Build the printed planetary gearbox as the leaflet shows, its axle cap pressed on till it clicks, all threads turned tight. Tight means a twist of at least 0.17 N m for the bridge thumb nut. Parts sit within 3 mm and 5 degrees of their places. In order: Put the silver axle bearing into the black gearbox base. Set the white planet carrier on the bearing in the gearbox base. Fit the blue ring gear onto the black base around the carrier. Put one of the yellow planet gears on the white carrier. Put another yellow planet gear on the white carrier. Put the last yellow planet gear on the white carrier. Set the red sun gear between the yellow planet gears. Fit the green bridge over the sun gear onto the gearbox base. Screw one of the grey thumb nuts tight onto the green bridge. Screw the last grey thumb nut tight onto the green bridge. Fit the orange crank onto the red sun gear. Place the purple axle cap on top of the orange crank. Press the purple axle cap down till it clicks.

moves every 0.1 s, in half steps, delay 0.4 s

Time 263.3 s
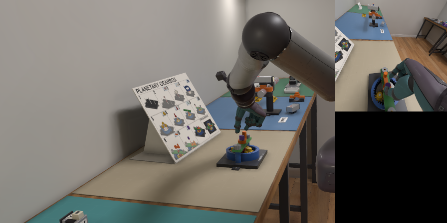C512 R555590594473590534579501561015t515526625i515567625m507544574r490540566l479539559e552511476

Rt539524492i500535497m498509530r499500517l500499504
Rt549543476i503559485m496551551r496527549l496507529
Rt535556461i510561474m497596531r493579546l488540544
Rt503557455i510538478m500594498r493598515l479576524
Rt490537470i508514489r496576483l484574496
Rt489517486i504506494m502518487r500524488l494536489
Rt495502500i498494506m500501500r501503497l499508494
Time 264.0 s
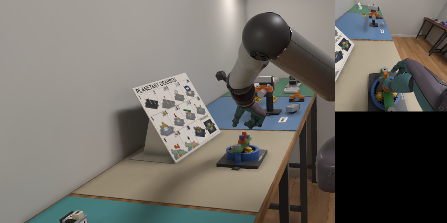C512 R555590594473590534579501561021t562556611i516614618m503571621r488550604l481541579e552511476

Rt497487510i491463524m499458519r501475514l501494505
Rt490472514i491429528m500411503r503433510l507463512
Rt479460509i496419514m502406466r506410476l516430492
Rt469457497i499448502m503443453r506432452l515435468
Rt476469493r503472454l505463460
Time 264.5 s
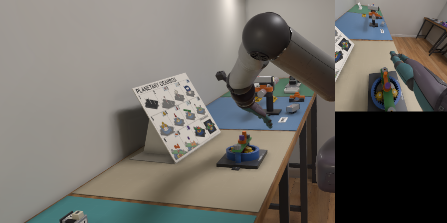C512 R555590594473590534579501561025t558601576i524636605m504646610r483636606l459614593e552511476

Rt486482496i499495499m501497491r501496478l505492473
Rt494493498i500497499m500499494r500500492l504500490
R504498502501498498500t497497498l501501496
R502496501502486486500i501496499
R500492500502474470500i500499500
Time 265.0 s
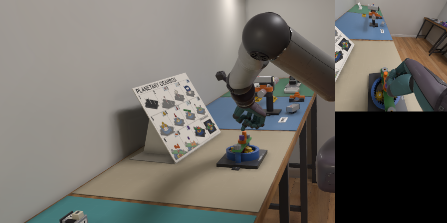C512 R555590594473590534579501561000t526549583i517554626m506544580r490540571l476538567e552511476

R498490499504464458500
R496492498504460452500
R496496498504458452500
R498502499504458452500
R498508499504462458500
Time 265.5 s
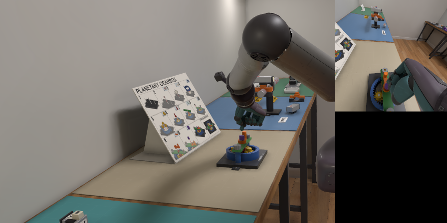C512 R555590594478592533574493567000t521544580i517548625m506543575r490540566l477539560e552513474

R500510500505468465500
R500508500504480477500
hold
hold
hold
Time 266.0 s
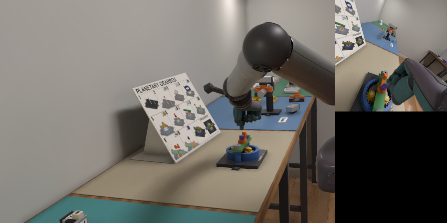C512 R555590594500594533546471584000t521544580i517548625m506543575r490540566l477539560e551518470

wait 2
R502508501499500502500
R502518501
R502524501
R502526501
R503524499
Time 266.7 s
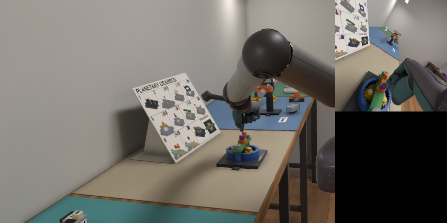C512 R555591594505594534539467586000t521544580i517548625m506543575r490540566l477539560e550519469

R503524499
R503528499
R502532501
R502534501
hold
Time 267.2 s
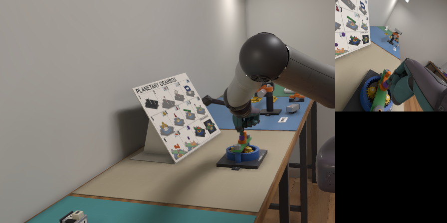C512 R555595594504594535539467586000t521544580i517548625m506543575r490540566l477539560e549522470

hold
Ri500498500
hold
hold
R503518503i501497499
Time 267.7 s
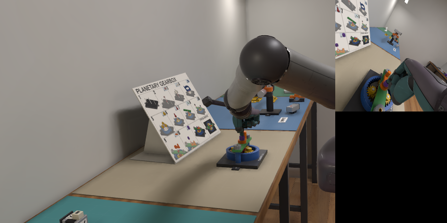C512 R555595593504593536539466586000t521544580i517549625m506543575r490540566l477539560e548523470

R503500503
R503466503
R504430500i500496499
R511396490i500498499
R522384475i499500500
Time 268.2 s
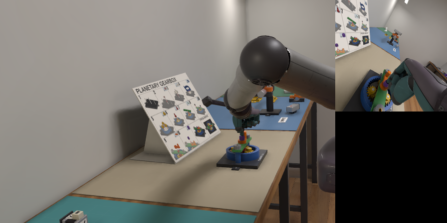C512 R555595593504593535539466586000t521544580i517550625m506543575r490540566l477539560e549522469

R538392456i500501501
R550406439
R557422427
R558432425
R549446436
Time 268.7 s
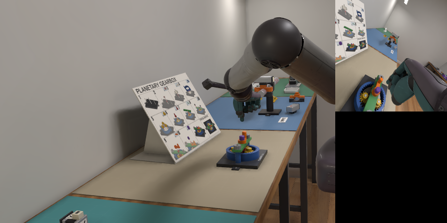C512 R557577591504594534539467586000t521544580i517546624m506543575r490540566l477539560e558512465

R538460451
R523478473
hold
R505498498
hold
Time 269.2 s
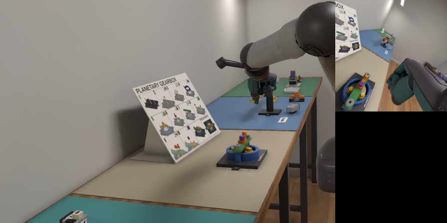C512 R567563577504594534539467586000t521544580i518547624m506543575r490540566l477539560e576509450

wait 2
Rt499500508i499508503m500500504r500499501
Rt498493528i499528505m499503520r500498513l501498505
Rt496469542i501544503m498525542r499507537l501499525
Rt495447533i503542499m498548543r498544553l497525546
Rt496452515i505532495m499557527r498561541l493561537
